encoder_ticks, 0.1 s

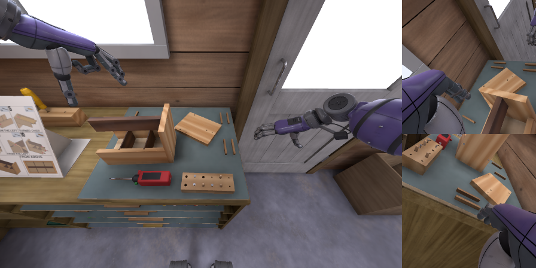R joints 92 65 -82 82 118 -59 -71, 496 -305 59, 0 0 -100, 27 96 0, 96, tips 15 -36 107, 21 130 107, 4 130 108, -12 131 105. L joints 105 72 -50 118 95 -82 12, 444 241 334, 0 0 -100, -82 58 0, 96, tips 15 12 123, 24 -102 126, 6 -106 125, -10 -41 66. Torso joints 441. Base. Head 1 49. Camera 160 1 502, 66 1 -75, 1 -100 0
3090,2791,1120,2984,3389,1372,1236,96,15,-36,107,21,130,107,4,130,108,-12,131,105,3248,2868,1482,3395,3131,1110,2183,96,15,12,123,24,-102,126,6,-106,125,-10,-41,66,441,0,0,2048,2055,2605

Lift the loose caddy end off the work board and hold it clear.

3099,2796,1102,3057,3317,1470,1414,96,15,-36,106,21,130,107,4,130,108,-12,131,105,3249,2867,1482,3395,3131,1109,2183,96,15,12,123,24,-106,124,6,-106,125,-10,-41,66,441,0,0,2048,2055,2605
